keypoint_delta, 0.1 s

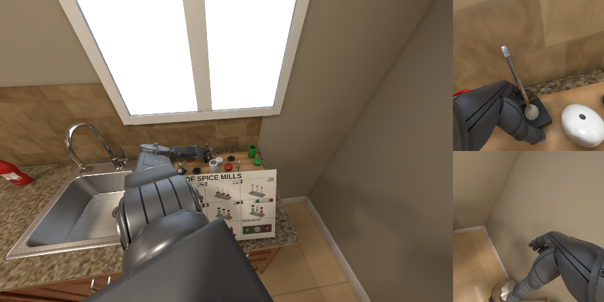R 426 146 -55, 0 100 0, 85 0 53, 81, tips 13 -10 103, 18 89 104, 3 90 105, -11 90 102, -24 88 86. L -120 677 690, 39 91 15, 37 0 -93, 39, tips 12 -4 105, 13 -75 106, 5 -36 62, -8 -34 55, -18 -33 50. Base. Head 58 42. Camera 1618, 0 67 75, 100 0 0

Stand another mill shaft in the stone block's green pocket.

R500500500500500500500500500 L500500500498500505502500496t500496500i500503500m500500500l500500500 B500500500
